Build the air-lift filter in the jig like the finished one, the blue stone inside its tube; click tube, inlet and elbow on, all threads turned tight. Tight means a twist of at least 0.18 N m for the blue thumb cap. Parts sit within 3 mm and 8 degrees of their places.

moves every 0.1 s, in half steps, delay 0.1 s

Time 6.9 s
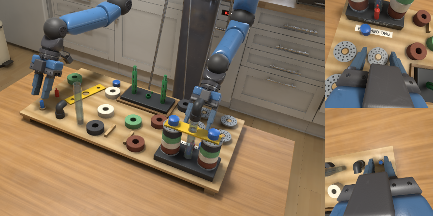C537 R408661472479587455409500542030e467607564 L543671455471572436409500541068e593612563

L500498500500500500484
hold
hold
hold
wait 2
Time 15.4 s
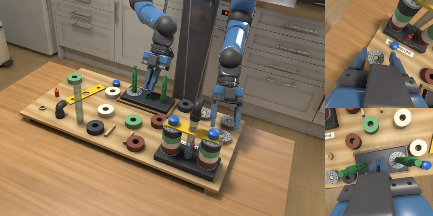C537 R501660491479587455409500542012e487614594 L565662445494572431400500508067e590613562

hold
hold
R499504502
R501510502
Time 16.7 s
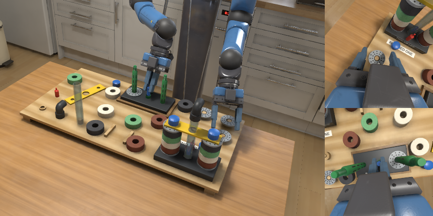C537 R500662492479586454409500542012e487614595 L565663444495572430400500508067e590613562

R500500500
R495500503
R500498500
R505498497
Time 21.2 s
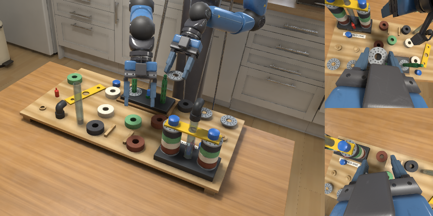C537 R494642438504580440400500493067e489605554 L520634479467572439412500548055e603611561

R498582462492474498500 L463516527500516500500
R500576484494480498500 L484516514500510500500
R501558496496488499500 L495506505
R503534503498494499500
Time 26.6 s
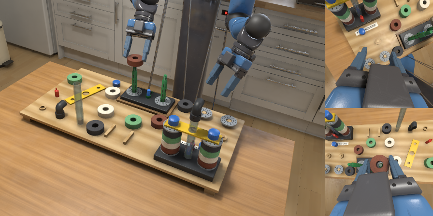C537 R487633497484576437403501525057e485612609 L556638465457586474449500586068e587614555

hold
hold
hold
R501516502 L500500500
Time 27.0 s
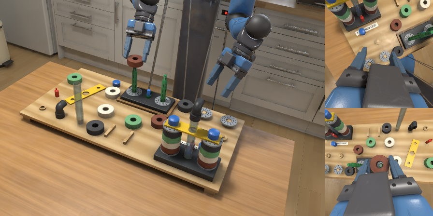C537 R487633497484577438403500525057e486612609 L556638465457586474449500586068e587614555

R501534502
R501542502
R500544500
R500552500
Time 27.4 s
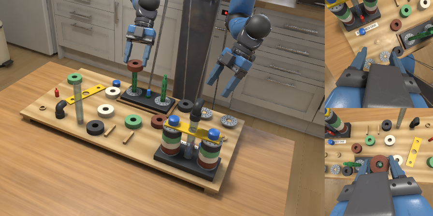C537 R487639497484577438403500525057e485612611 L556638465457587474449500586068e587614555

R501564502
R500572500
R500576500
R500562500
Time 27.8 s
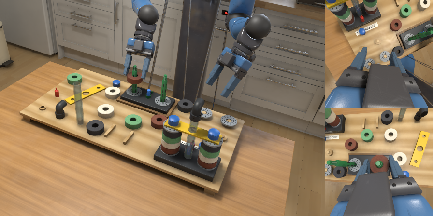C537 R487653497484577438403500525057e485612613 L556638465457587474449500586068e587614555

R499542502
R500520500
R502506501
hold
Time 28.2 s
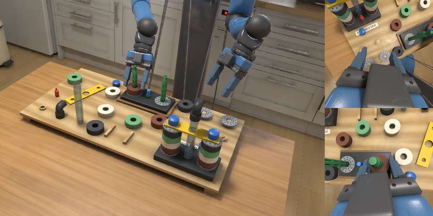C537 R487663497484577438403500525057e485612613 L556638465457587474449500586068e587614555

hold
R499498502500500500510
R499498502500500500508
hold
hold
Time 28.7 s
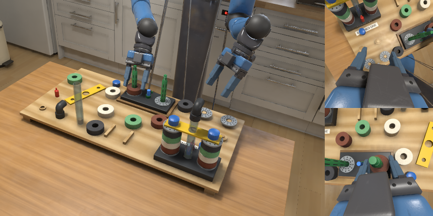C537 R487663497484577438403500525057e485612613 L556638465457587474449500586068e587614555

hold
hold
R500496500 L496502499
R501476498502500501500 L474514497499498502500
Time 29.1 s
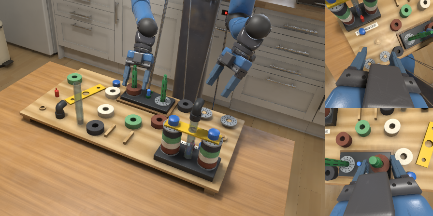C537 R487663497484577438403500525065e485612613 L556638465457586474449500586068e587614555

R497452495504500499500 L445526495496496505500
R483436481509500498500 L423538493496496507500
R467436464514500496500 L408546493496496507500
R453456445514500496500 L403550491496494507500
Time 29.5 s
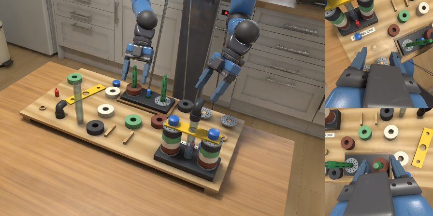C537 R486654496484579441403500525065e486612610 L545644464455585472447500585068e588613556

R442480432513500497500 L401550489496494507500
R439500427513500497500 L401550489493494509500
R441516429513500497500 L405546490493494509500
R446538439513500497500 L421538494496496507500
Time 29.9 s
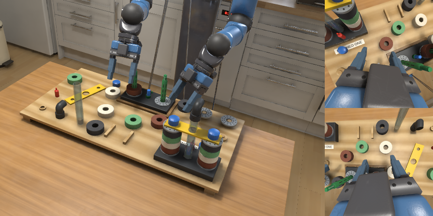C537 R474648482487585449403500525065e488614590 L523655461452581467444500583068e588614552

R456556450513500497500 L439528495496498505500
R473558472511502497500 L468514497
R489548489507502498500 L490502499
R498528499
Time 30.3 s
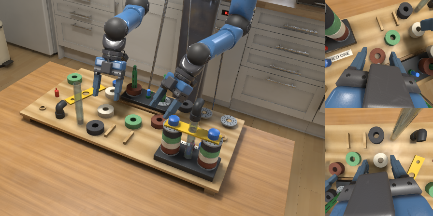C537 R464659471489590458403500525065e485612574 L510662460450579464442500581068e585614547

R501508502
L502500501
hold
hold
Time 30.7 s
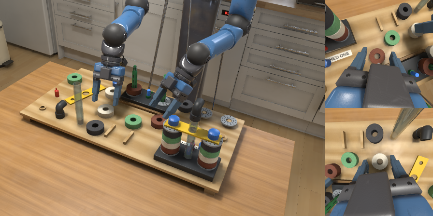C537 R464663471489590459403500525065e484612573 L510662460450579464442500581068e585614547

hold
L500520500
L499538502
L499542502
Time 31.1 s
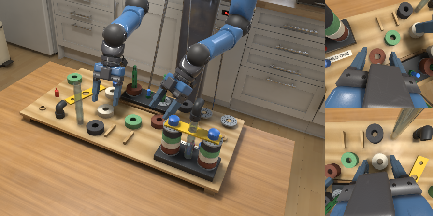C537 R464663471489590459403500525065e484612573 L510662460450579464442500582068e585614547

L500536500
L500522500
hold
hold
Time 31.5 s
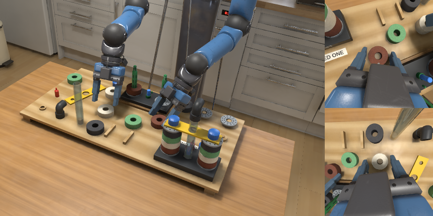C537 R464663471489590459403500525065e484612573 L510671460450579464442500581068e585614546

L502498501500500500482
hold
hold
hold
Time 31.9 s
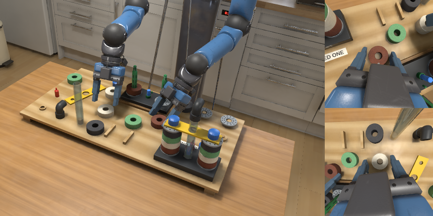C537 R464663471489590459403500525065e484612573 L510671460450579464442500581066e585614547

hold
hold
L500496500
L500472500500496500492
L500442500500494500500
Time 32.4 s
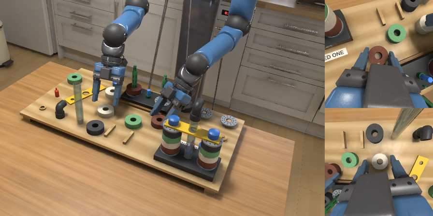C537 R464663471489590459403500525065e484612573 L510671460450579464442500581057e585614547

L501416502500490500500
L502400507500486500500
L503394513499486502500
L501396519499484502500
